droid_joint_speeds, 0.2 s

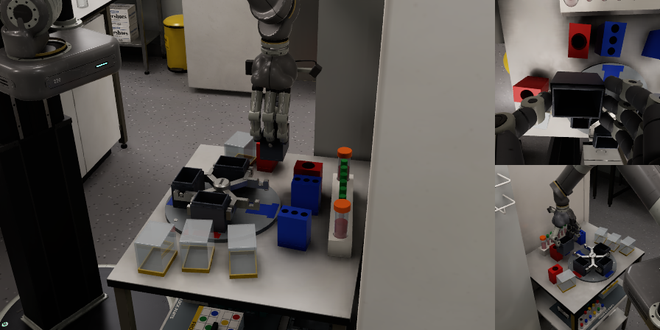R joints -42 39 -19 99 2 52 66, 561 261 1018, 1 -1 -100, 45 -90 2, 70, tips 0 -47 176, 30 45 178, 0 46 178, -30 45 178. Torso joints 886. Base. Camera 1343 -735 1637, -57 65 -50, 76 65 -2

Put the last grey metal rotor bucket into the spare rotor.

[0.46, 0.01, 0.02, 0.18, 0.12, -0.24, -0.41, 0.64, 0.000, 0.000, 0.000, 0.000, 0.000, 0.000, 0.000, 0.000, 0.000, 0.000, 0.000, 0.000, 0.000, 0.000, 0.000, 0.00]
